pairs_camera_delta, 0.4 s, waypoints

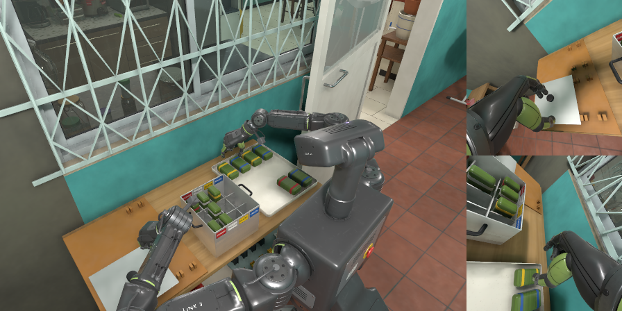R -7 -2 1455, -9 65 75, -97 10 -20, 38, tips 15 10 124, 15 83 125, 6 43 74, -10 40 66, -22 39 59. L -234 284 1043, -1 78 63, 88 30 -36, 50, tips 15 -14 124, 24 -79 125, 7 -79 125, -10 -40 66, -22 -39 60. Base. Camera 1089, -1 -78 -62

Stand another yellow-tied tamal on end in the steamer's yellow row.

R: position x=+9 y=+66 z=+114 rotation rx=+8.5 ry=-21.8 rz=-16.2 grip=+1 thumb thumb_x=-1 thumb_y=+0 thumb_z=+0 index index_x=+0 index_y=-1 index_z=+0 ring ring_x=+0 ring_y=+0 ring_z=-1 little little_x=+0 little_y=+0 little_z=+0 | L: position x=+0 y=+0 z=+0 rotation rx=+0.1 ry=+0.0 rz=+0.0 grip=-1 thumb thumb_x=+0 thumb_y=+0 thumb_z=+0 index index_x=+0 index_y=+0 index_z=+0 middle middle_x=+0 middle_y=+0 middle_z=+0 ring ring_x=+0 ring_y=+0 ring_z=+0 little little_x=+1 little_y=+0 little_z=-1 | base forward=+0 left=+0 turn_left=+0.0
